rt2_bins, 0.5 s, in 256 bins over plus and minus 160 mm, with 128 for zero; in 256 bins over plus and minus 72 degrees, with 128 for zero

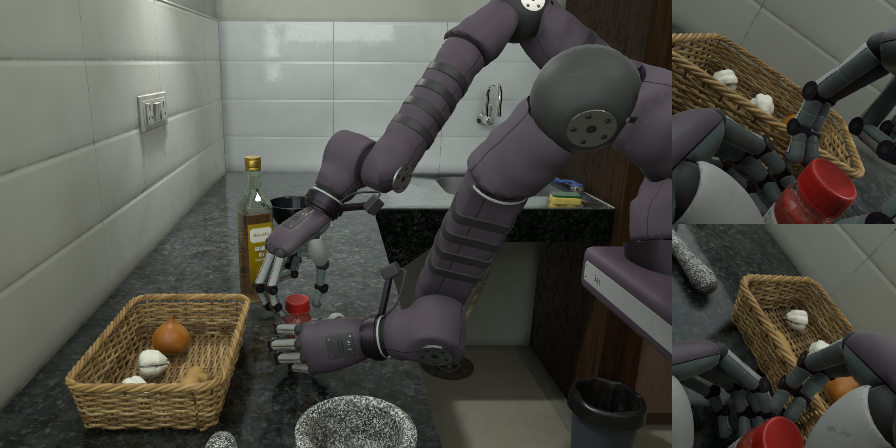R 692 -80 98, 0 1 -100, 86 51 0, 48, tips 15 10 140, 24 73 141, 6 73 140, -9 32 70, -22 32 62. L 696 -81 55, 44 -83 -34, -88 -47 0, 35, tips 17 -14 140, 22 -63 142, 4 -65 142, -13 -62 135, -27 -57 121. Camera 643 752 467, -1 -96 -27, -100 1 0

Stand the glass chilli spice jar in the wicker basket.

0 128 127 128 128 127 146 147 128 128 128 128 128 128 128 128 128 128 128 128 128 128 128 128 127 128 128 128 128 210 128 128 128 128 128 128 128 128 128 128 128 128 128 128 128
